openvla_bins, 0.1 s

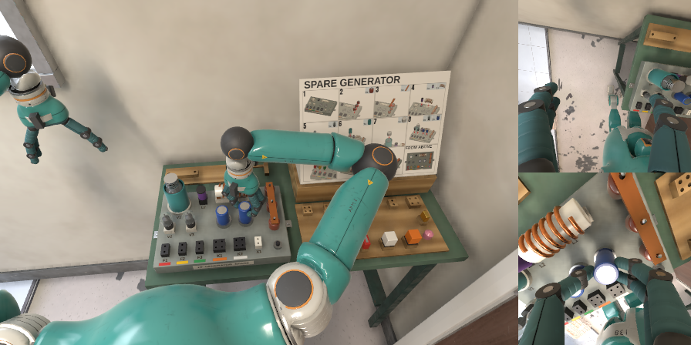R -40 93 844, 3 66 75, 91 30 -30, 26, tips 0 -21 145, 12 21 146, -12 22 147. L -447 -51 731, 1 66 75, 98 -14 11, 126, tips 0 75 145, 12 -74 147, -12 -74 147. Base. Camera 1621, -1 -66 -75

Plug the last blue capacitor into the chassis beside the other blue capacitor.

128 129 130 128 128 128 21 128 128 128 128 128 128 128 128 128 128 128 128 128 128 128 255 128 128 128 128 128 128 128 128 128 128 128 128
